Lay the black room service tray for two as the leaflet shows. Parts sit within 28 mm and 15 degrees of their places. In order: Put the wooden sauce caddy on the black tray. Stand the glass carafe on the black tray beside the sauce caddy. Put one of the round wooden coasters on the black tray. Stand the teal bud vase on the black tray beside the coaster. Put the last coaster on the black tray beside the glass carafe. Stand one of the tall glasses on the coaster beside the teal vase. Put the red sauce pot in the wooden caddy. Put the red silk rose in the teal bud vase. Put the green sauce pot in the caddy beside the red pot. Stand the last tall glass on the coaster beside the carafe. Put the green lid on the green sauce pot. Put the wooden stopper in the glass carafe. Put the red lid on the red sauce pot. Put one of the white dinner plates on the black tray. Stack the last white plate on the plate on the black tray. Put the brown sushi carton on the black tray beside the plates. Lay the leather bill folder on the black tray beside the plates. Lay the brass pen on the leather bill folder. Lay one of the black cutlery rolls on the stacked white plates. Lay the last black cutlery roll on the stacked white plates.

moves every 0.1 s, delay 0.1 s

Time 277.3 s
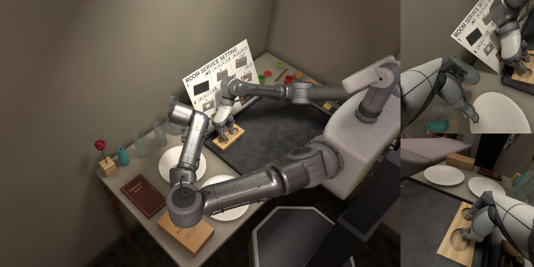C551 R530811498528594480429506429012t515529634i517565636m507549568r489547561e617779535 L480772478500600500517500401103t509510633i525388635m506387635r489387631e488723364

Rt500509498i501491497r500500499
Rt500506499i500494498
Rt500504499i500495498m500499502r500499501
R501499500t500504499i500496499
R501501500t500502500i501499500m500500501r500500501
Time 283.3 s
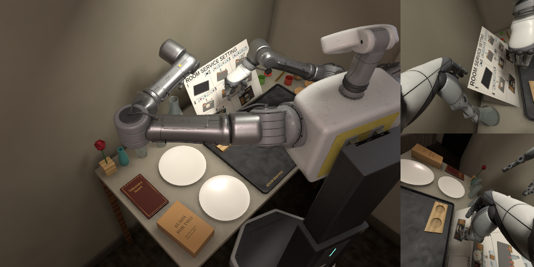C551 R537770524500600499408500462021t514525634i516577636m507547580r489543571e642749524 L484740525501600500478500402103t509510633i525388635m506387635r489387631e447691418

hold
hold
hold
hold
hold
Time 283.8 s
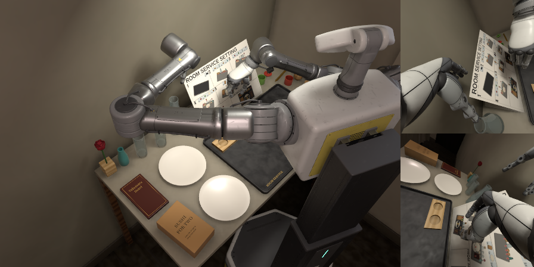C551 R539770526500600500406500465021t514525634i516577636m507547580r489543571e643749524 L486740528500600500475500403103t509510633i525388635m506387635r489387631e446691421

R500485500i500501500 L489507492500501500500t500499500i500501500m500501500r500501500
R504471501500501500500t499496500i500504500 L478515483t501496501i500504501m500504500r500504500
R517469508500507500500t499493500i500507500 L470521477500502500500t501493500i500507500m500508500r500508500
R531479517500513500500t498490500i500510500 L470525476t501491500i500509500m500510500r500510500
R541493524500517500500t498489500i500511500 L475527480t502490500i500510500m500511500r500510500
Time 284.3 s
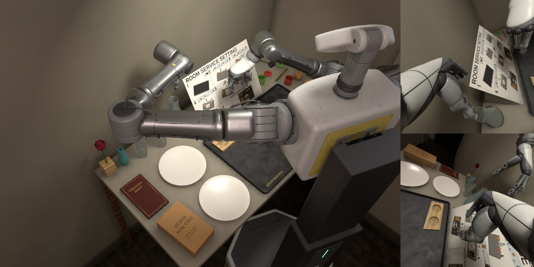C551 R542761528500600500404500471028t514520634i516582636m507547580r489543571e647746527 L475747521501600500473500404094t510504634i525394636m506393635r489393631e445689411

R543505526500518500500t498489500i500511500 L483526486500501501500t502490500i500510500m500511500r500510500
R543514527500519500500t498489500i500511500 L491524493t502490500i500510500m500511500r500511500
R542517526500519500500t498489500i500511500e537515484 L498521497t500498500i500500499m500501500r500506500
R543518526500519500500e536515481 L501513499t501484500i500507500m500504500r500506500
R543518525500519500500 L501503499500500500500t500499500i500502500m500502500r500501500
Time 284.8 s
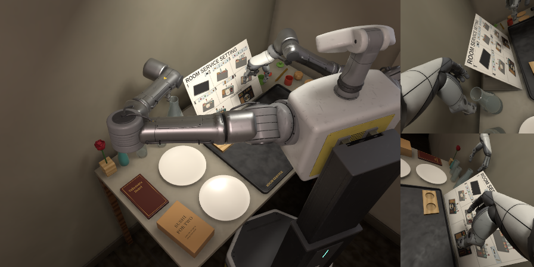C551 R564765542499600500400499504054t511503634i516600636m507547580r489543571e668752520 L469760517500600500472500404070t512492634i525405635m506406635r489407631e445692407

R544518525500519500500 Lt500497500i500506500m500505500r500503500
R544518525501518500500 Lt500488499i500508500m500505500
R543519525501518499500 Lt503468494i499518498m500509499
R542519526500519499500 Lt500497500i500502500m500502500
R543519526500519500500 Lt498513501i500493500m500498500
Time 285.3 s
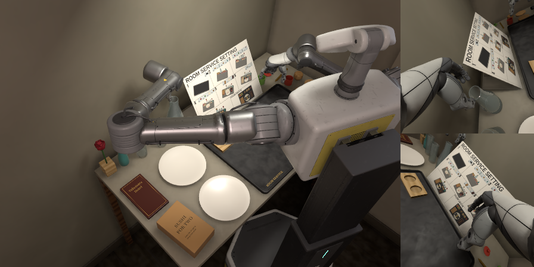C551 R586775555499600500407499537058t510500634i516602636m507547580r489543571e685757509 L469760516500600500472500404032t516467632i524422634m506415635r489411631e445692407

R543518526501519500500
R543518525501519500500
R543518525501519500500e512508481
R542519525500519500500
R542519526500519499500
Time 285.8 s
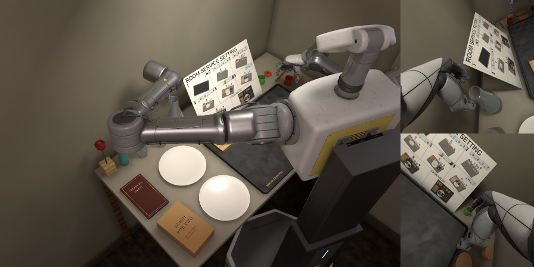C551 R608785569498600500425499566058t510500634i516602636m507547580r489543571e694760499 L469760516500600500472500404059t513486634i524411635m506412635r489411631e445692407

R542519526501519499500
R542518526501519500500
R542518525501519500500
R542518525501518499500
R540518525501518499500
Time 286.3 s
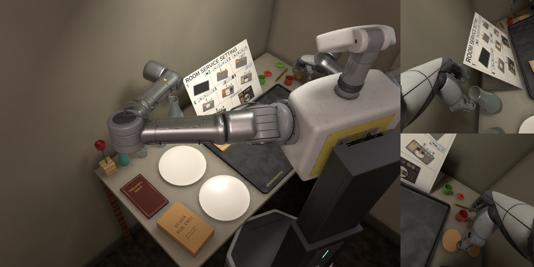C551 R630795583499600501452499587058t510500634i516602636m507547580r489543571e697763493 L469760517500600500472500404059t513486634i524411635m506412635r489411631e445692407

R538517524501517500500
R532515520501515500500
R525512515501512500500
R513514508
R505517502500502499500
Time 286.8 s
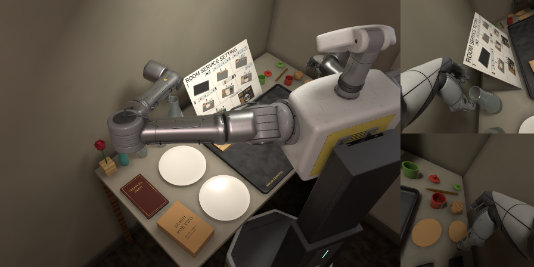C551 R647803594499600501476498597058t510500634i516602636m507547580r489543571e696764491 L469760517500600500472500404059t513486634i524411635m506412635r489411631e445692407

R500512499
hold
hold
hold
hold
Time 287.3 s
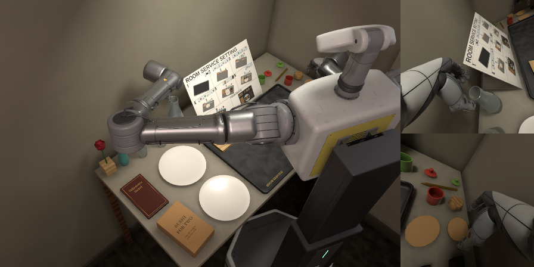C551 R647807594500600501476499597058t510500634i516602636m507547580r489543571e695765491 L469760517500600500472500404059t513486634i524411635m506412635r489411631e445692407

hold
hold
R500499499
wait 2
R500500499
hold
L501501499t500497500i500502500m500502500r500502500
L501510499t501494500i500505500m500505500r500505500
L502520499t501494500r500505500
